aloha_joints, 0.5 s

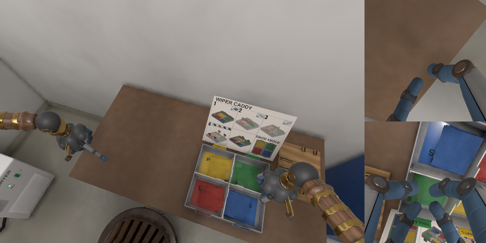R joints 84 92 -121 107 82 -59 -38, 505 -572 206, 0 0 -100, 46 89 0, 31, tips 0 -28 177, 22 0 175, 0 23 176, -23 0 175. L joints 75 79 -126 129 53 -68 49, 455 321 167, 8 -2 -100, -96 27 -9, 16, tips 0 18 179, 146 0 158, 0 -18 179, -146 0 157. Torso joints 583. Base. Camera 257 -259 1090, 45 15 -88, 31 -95 0
[1.314, 1.386, -2.192, 2.260, 0.932, -1.183, 0.850, 0.08, 0.000, 0.018, 0.179, 0.146, 0.000, 0.158, 0.000, -0.018, 0.179, -0.146, 0.000, 0.157, 1.465, 1.604, -2.116, 1.869, 1.429, -1.038, -0.655, 0.16, 0.000, -0.028, 0.177, 0.022, 0.000, 0.175, 0.000, 0.023, 0.176, -0.023, 0.000, 0.175, 0.583, 0.000, 0.000, 0.000]

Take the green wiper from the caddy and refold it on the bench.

[1.313, 1.375, -2.204, 2.247, 0.919, -1.177, 0.848, 0.08, 0.000, 0.018, 0.179, 0.146, 0.000, 0.158, 0.000, -0.018, 0.179, -0.146, 0.000, 0.157, 1.429, 1.564, -2.111, 1.814, 1.420, -1.042, -0.550, 0.22, 0.000, -0.031, 0.179, 0.031, 0.000, 0.179, 0.000, 0.030, 0.179, -0.031, 0.000, 0.179, 0.591, 0.000, 0.000, 0.000]
